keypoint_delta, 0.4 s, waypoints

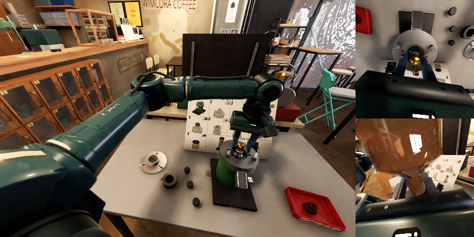R 479 214 161, -78 -1 63, 63 0 78, 42. L 222 328 310, 0 100 0, -95 0 31, 36. Base. Head 29 35. Camera 526, 0 57 82, 100 0 0

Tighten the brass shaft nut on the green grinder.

R500500500506499508494499492 L500483500500500500500500500 B500500500 E500500
